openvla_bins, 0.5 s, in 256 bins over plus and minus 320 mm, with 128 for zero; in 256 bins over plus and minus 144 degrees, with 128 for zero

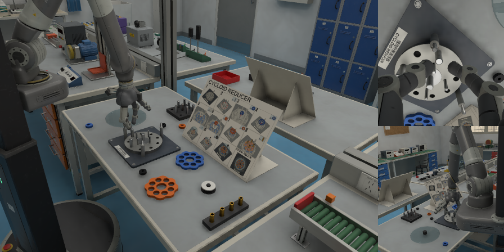R -258 -16 1304, 1 84 54, 31 -51 80, 21, tips 0 -23 176, 30 123 159, 0 21 178, -30 123 159. Base. Camera 722, 2 -87 -48

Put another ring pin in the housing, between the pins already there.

141 110 139 128 142 136 41 128 128 128 128 128 128 128 128 128 128 128 128 128 128 128
